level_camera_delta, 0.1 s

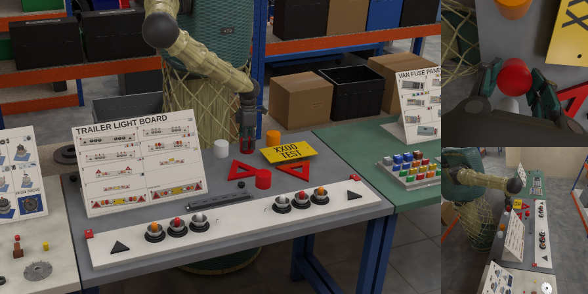R 113 1018 1860, 0 100 0, 15 0 -99, 56. Base. Camera 1058, 0 49 87, 100 -1 0

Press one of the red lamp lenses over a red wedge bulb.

R501495500500500500488
